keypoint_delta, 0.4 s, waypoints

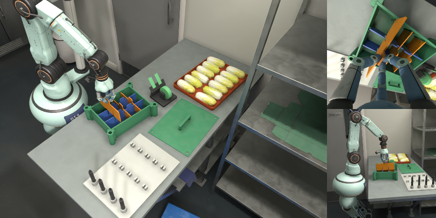R -285 971 942, 3 100 -2, 74 0 67, 0, tips 0 -9 146, 5 5 146, -5 5 145. Base. Camera 1152, 0 74 67, 100 -1 0

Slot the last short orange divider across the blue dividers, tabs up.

R507511493466501483519501531t500528481i469480470m530480471 B500500500
